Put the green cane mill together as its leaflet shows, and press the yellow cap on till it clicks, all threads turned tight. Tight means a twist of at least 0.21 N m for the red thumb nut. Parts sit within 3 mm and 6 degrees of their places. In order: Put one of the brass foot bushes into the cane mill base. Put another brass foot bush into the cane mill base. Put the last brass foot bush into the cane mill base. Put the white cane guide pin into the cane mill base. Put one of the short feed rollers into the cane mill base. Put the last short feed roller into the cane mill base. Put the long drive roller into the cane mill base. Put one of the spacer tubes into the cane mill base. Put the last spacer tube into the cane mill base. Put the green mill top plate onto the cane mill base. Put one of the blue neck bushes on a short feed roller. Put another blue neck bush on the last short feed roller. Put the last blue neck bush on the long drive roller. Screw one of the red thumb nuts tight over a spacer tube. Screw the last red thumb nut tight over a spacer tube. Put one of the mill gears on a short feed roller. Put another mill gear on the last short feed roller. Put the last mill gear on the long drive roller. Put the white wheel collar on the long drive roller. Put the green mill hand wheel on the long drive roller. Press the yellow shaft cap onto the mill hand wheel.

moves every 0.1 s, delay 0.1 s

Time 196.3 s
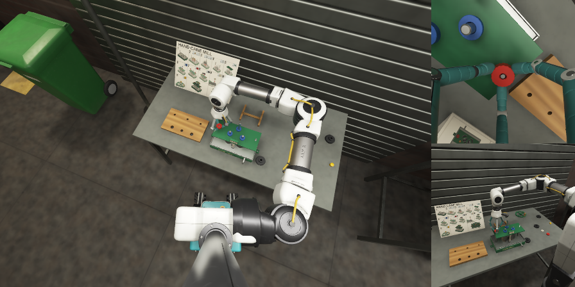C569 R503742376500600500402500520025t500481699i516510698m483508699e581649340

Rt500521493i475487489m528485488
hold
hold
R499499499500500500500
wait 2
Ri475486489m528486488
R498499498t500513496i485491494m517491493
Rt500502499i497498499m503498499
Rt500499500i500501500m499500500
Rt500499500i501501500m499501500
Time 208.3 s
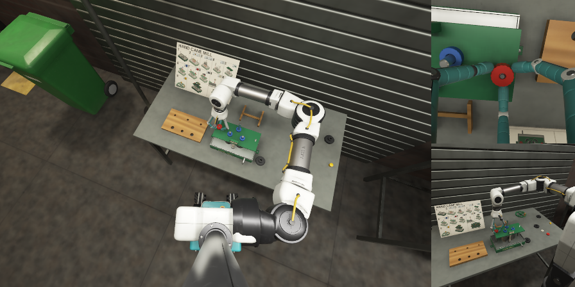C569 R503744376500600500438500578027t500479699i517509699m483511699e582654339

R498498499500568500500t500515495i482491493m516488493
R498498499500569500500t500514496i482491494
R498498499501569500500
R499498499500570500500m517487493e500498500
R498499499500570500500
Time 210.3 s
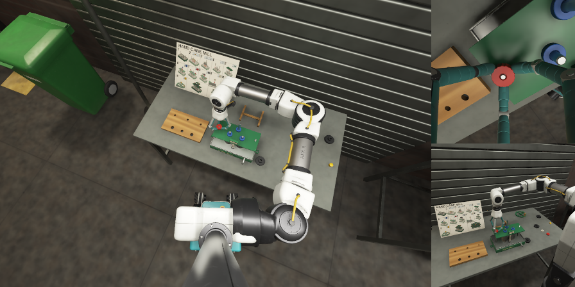C569 R503745376499600500495500400025t500481698i516509698m484510699e582653339

R498498499500569500500
R498498499500569500500e501498500
R498498499500569500500
R498498499500569500500
R498498499500570499500
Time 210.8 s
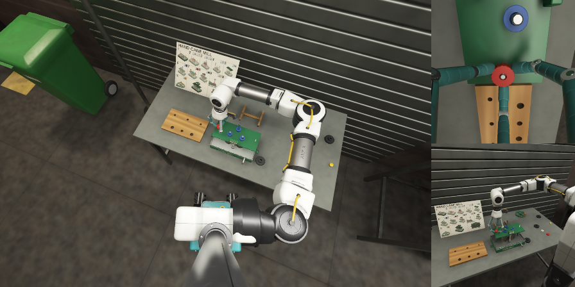C569 R503744376499600500414499448025t500481698i516509698m484510698e582652339

R498498499500568499500
R498498499500552499500
R498498499500531500500t500515496i480491493m517485493
Rt500514496i482493493m515486493
Rm516487493
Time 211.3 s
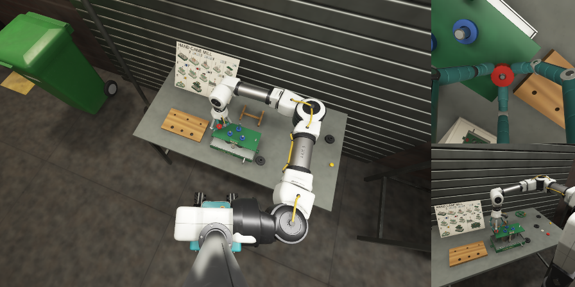C569 R503744376500600500404500528025t500480698i516509698m483509699e581651340

Ri483492494
hold
Rt500509498i490495497m511493497
Rt500501500i498499500m502499500
R499499500t500499500i501500500m499500500
R500499500t500499500i501501500m499500500
R500499500500491500500t500499499i501501499m498501499
R500499500501469500500t500498500i501502500m498501500
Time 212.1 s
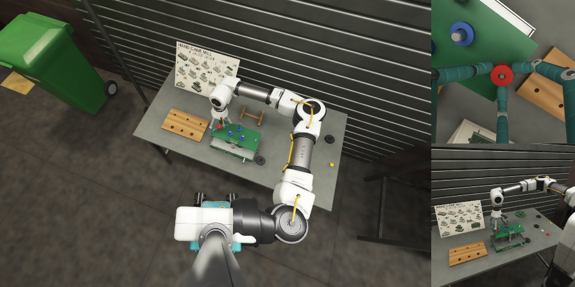C569 R503743376500600500405500531029t500478699i517510699m481509699e582651340

R500499499501448500500t500497500i502502500m497502500
R499499499500434500500t500498500i502501500m498501500e500499500
R499499499500428499500i501500499
R499499499500426499500i502500500m499501500
R499499499500426500500
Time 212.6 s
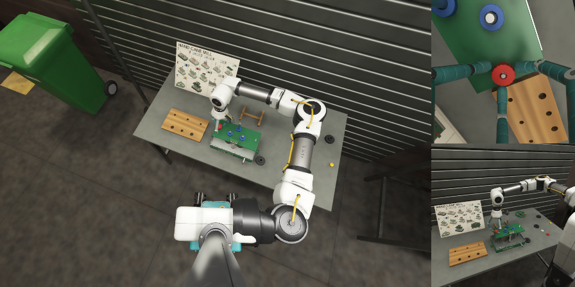C569 R503744377499600500406500466035t500475699i520512699m478511699e582651340

R499499499500426500500
R499499499500426500500t500499501i502501501m500501501
R499499499501426500500
R499499499500426500500m500501500
R499499499500426500500e500499500
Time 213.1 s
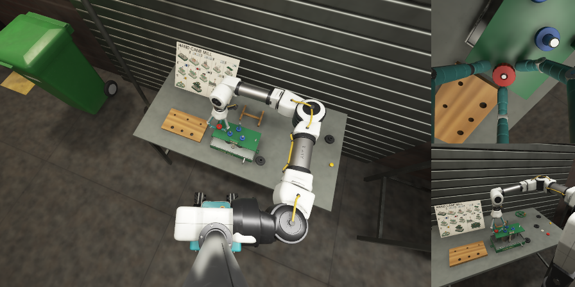C569 R503744377500600500483500402039t500474700i522513699m477512700e582652340

R499499499500426500500
R499499499500426500500
R499499499500426500500
R499499499500426500500
R499499499500426501500
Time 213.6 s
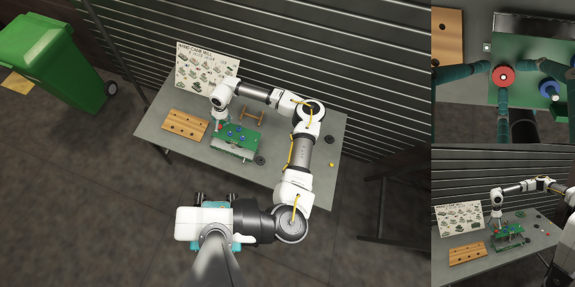C569 R504744377500600499576500435039t500474700i522513700m478513699e582653340

R498499499500426501500
R499499499500426500500
R499498499500426500500e500498500
R499498499500426500500
R499498499500426500500
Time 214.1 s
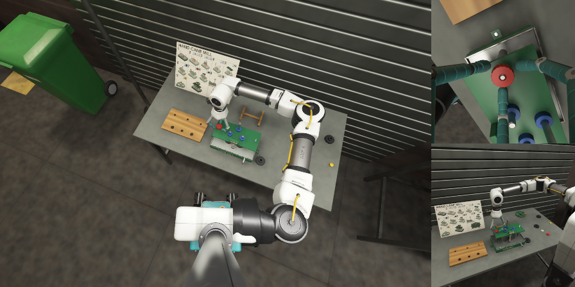C569 R503744377500600499594500534039t500474700i522513700m478513699e582653340

R499499498500426500500
R499499498500426500500
R499499498500426500500
R499499499500426500500
R499499499500427500500e500500500
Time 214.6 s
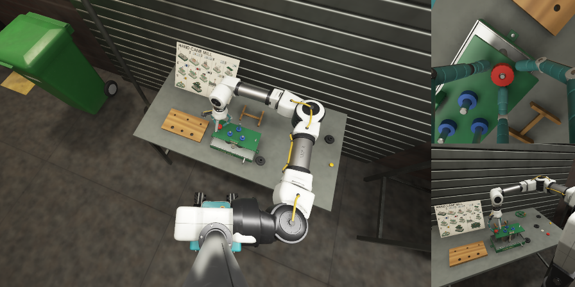C569 R504744377500600500518500598039t500474700i522513700m478513699e582653340

R499499499500427500500
R499499499500435500500t500505500i496498500m503498500
R499499499500456500500t500506500i496497500m504498500
Rt500506500i496497500
R499499499t500501500i496497500m504498500
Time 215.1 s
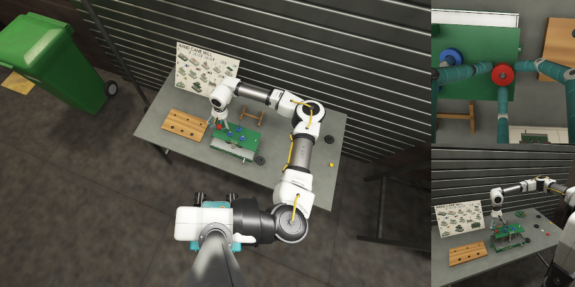C569 R504744377500600500431500572032t500478700i520512700m480511699e582654340

R499499499500507500500i496498500m504498500
R499499499500530500500t500505498i496498498m503498499
R499500499500552500500t500513496i488493495m511494496
R499500499500566500500t500520494i479489492m519488492e500500500
R499499499500571499500t500520493i476488491m521486491
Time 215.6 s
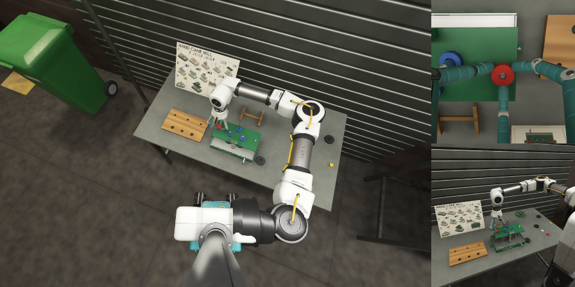C569 R504745376500600500446500584027t500480699i518509699m483511699e582654339

R498499500500573499500t500518494i478489492m519486492
R498499500500574500500t500515495i481490493m516487493
R499499500501574500500
R499499500501574500500t500517495i479489492m520486492e503499499
R499499499500574500500i480489492m519487492
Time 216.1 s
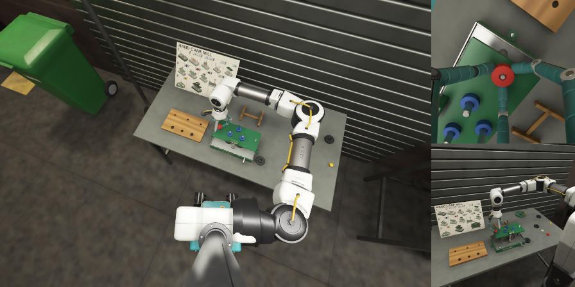C569 R503745377500600499544500590025t500481699i516509699m483510699e582654340

R499499499500574500500t500518494i479489492m520487492
R499499499500574500500t500517494i480489492m519487492
R499499499500574500500t500515495i482490493m517488493
R499499499500574500500t500516495i481489492m519487492e500499500
R499499499500574500500t500515496i482490493m517487493
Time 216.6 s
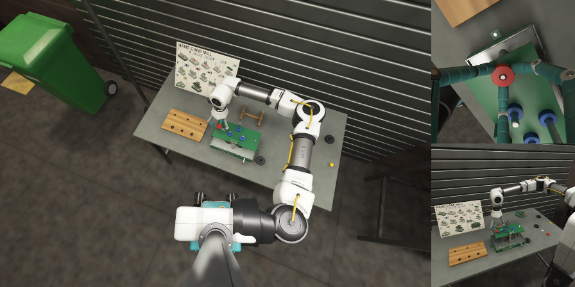C569 R503744377500600499600500507025t500481699i516510699m483510699e582653340

R499499499500574500500
R499499499500574500500t500516495i480489492m518486492
R499499499500574500500t500515496i482490493m517487493
R498499499500574500500
R498499499500574499500e500499500
